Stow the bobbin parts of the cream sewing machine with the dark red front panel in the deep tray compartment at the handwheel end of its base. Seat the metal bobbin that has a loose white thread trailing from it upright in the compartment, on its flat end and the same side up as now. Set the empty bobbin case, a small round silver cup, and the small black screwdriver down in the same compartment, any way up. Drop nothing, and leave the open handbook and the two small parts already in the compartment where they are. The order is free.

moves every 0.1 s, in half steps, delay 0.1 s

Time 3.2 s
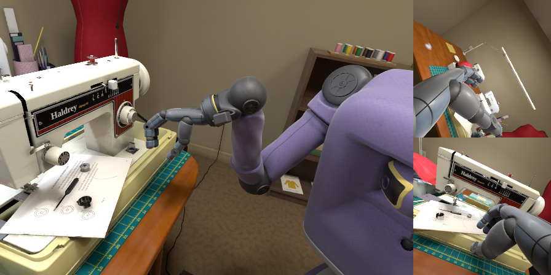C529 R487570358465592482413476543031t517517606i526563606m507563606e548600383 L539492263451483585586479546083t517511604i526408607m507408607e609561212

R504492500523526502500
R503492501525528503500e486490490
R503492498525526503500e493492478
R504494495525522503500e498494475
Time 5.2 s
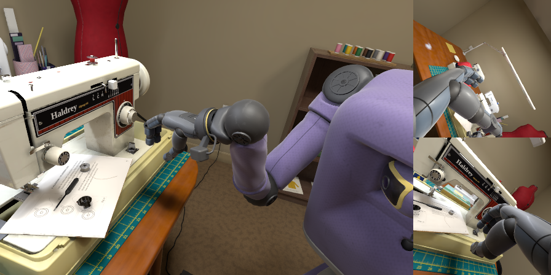C529 R483570358465591522427458555031t517517606i526563606m507563606e548598371 L539492263451483585587479546083t517511604i526408607m507408607e608561212

R414536502494476487500
R408534501493476485500
R409532503493478485500e457472522
R416526505493480485500e452464533
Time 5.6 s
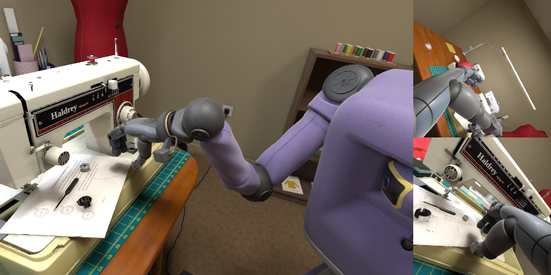C529 R464578357472595514415468543031t517517606i526563606m507563606e542594373 L539492263451483585586479546083t517511604i526408607m507408607e608561212

R434518508494486487500e461466520
R457508506495490489500
R481502503
hold
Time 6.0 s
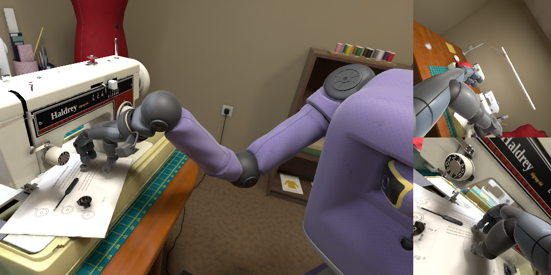C529 R452582358479597508409478536031t517517606i526563606m507563606e536589376 L539492263451483585587479546083t517511604i526408607m507408607e609561212

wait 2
R501498502
hold
R497498502499498498500
R488500503498496497500
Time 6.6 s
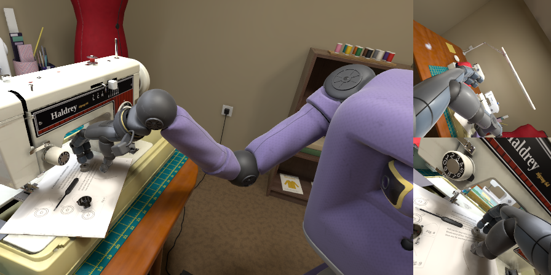C529 R451583358480598508409478535031t517517606i526563606m507563606e535589376 L539492263451483585587479546083t517511604i526408607m507408607e609561212

R482502504496496493500
R483504506496496490500
R486502504496498490500
R490504504496498490500
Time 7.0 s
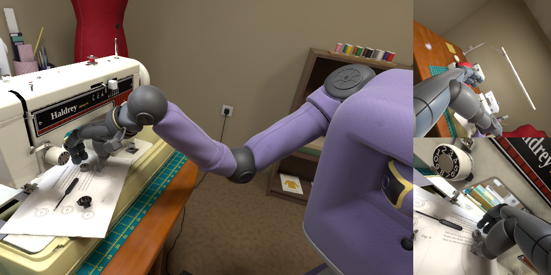C529 R447584359485599505407484533031t517517606i526563606m507563606e532585376 L539492263451483585587479546083t517511604i526408607m507408607e609561212

R493504504496498490500
R495504503496498490500
R497504502496498490500
R499502503496498490500
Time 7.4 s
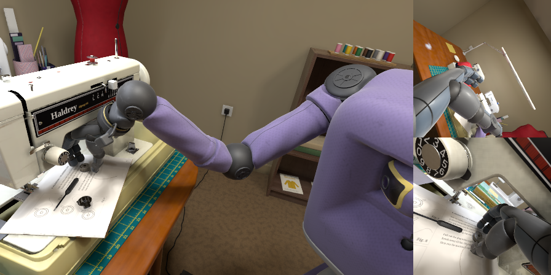C529 R445585359493600502406492532031t517517606i526563606m507563606e530583375 L539492263451483585587479546083t517511604i526408607m507408607e609561212

R501502502497498492500
R501504502500500496500
R503504501
R503504501499500498500
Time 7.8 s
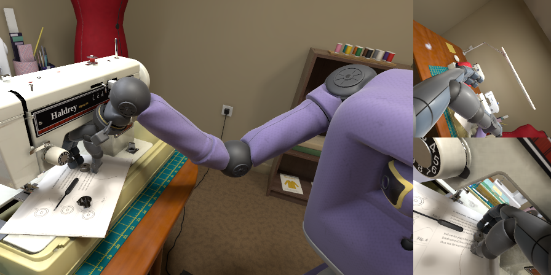C529 R445586359497600501405497531031t517517606i526563606m507563606e529581375 L539492263451483585587479546083t517511604i526408607m507408607e609561212

Rt500499500
R501504502500500500500
hold
R503502501t500499499
R503498501
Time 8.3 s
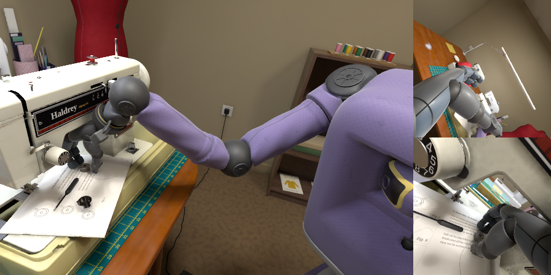C529 R445586359498600500405498531031t517517606i526563606m507563606e529581375 L539492263451483585587479546083t517511604i526408607m507408607e609561212

R503496501t500506500i500490500m500490500
Rt500502500i500499500m500499500
Rt500506500i500497499m500499500
Rt500507499i500497499m500499499
hold
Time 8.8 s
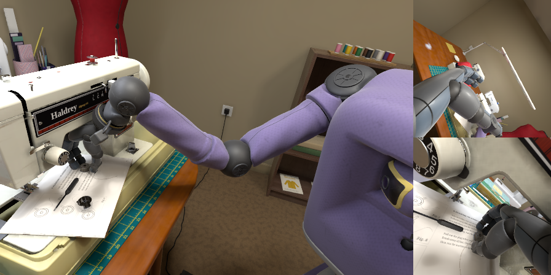C529 R445586359498600501405498531023t517521605i526560606m507560606e529581375 L539492263451483585587479546083t517511604i526408607m507408607e609561212

Rt500503500i500496500m500496500
Rt500501501i500496501m500496501
Rt500497501i500501501m500501501
Rt500501500i500500499m500501500
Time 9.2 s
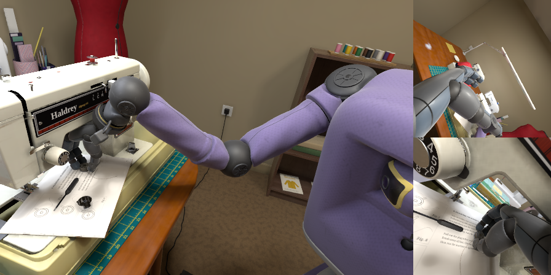C529 R445586359498600501405498531015t517525605i526555607m507555607e529581375 L539492263451483585587479546083t517511604i526408607m507408607e609561212

Rt501507498i500495498m500497499
hold
hold
hold
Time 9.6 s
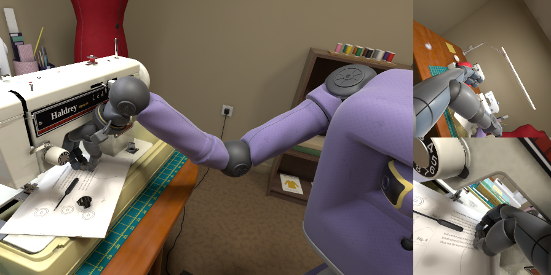C529 R445586359498600501405498531011t517528605i526554606m507554606e529581375 L539492263451483585587479546083t517511604i526408607m507408607e609561212

hold
hold
R504496500
hold
hold
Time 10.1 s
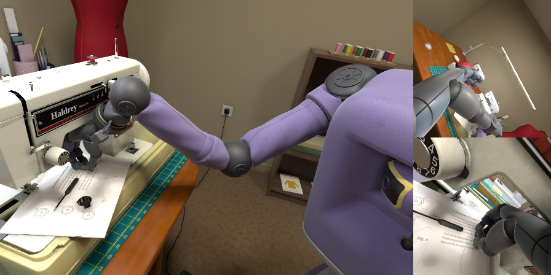C529 R445586359498600501405498531010t517528605i526554606m507554606e529581375 L539492263451483585587479546083t517511604i526408607m507408607e609561212

hold
R503496501501500502500
R503494501502500503500
R504492500501500506500
R504492500501498506500
